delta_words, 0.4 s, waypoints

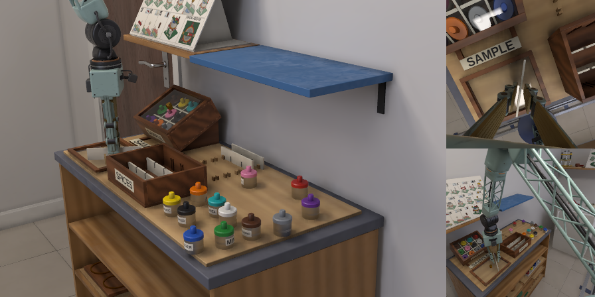R -351 598 1801, 0 100 0, 4 0 -100, 20. Base. Camera 1480, -1 33 95, 100 4 0

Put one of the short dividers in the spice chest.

R right 0 tipaway 0 close 20 B500500500
